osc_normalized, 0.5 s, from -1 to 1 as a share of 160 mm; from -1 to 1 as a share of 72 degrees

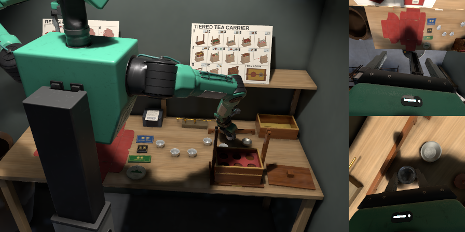R 682 -502 825, 36 -27 -89, -60 -80 0, 48. L 424 252 1457, 0 0 -100, 0 -100 0, 110. Base. Camera -752 -481 1868, 82 18 -55, 22 -98 1

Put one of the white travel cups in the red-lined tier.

[-0.494, -0.078, 0.346, -0.002, -0.004, -0.485, 0.25, -0.002, -0.001, 0.001, 0.000, 0.000, 0.000, -1.00, 0.000, 0.000, 0.000]
